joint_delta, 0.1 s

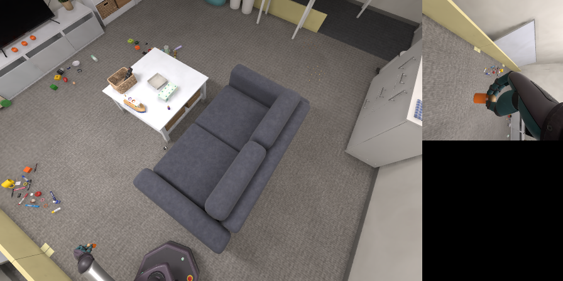R joints 16 2 48 95 10 42 -68, 478 259 705, 51 -16 -85, 14 98 -10, 13, tips 14 34 124, 23 59 125, 6 64 125, -10 43 55, -22 42 51. Torso joints 174. Base. Camera 296 -514 2080, 34 -20 -92, -45 -89 3

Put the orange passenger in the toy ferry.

R500500500500500500500487t499509497i499498499m500492497r500500500l500500500 B558529493
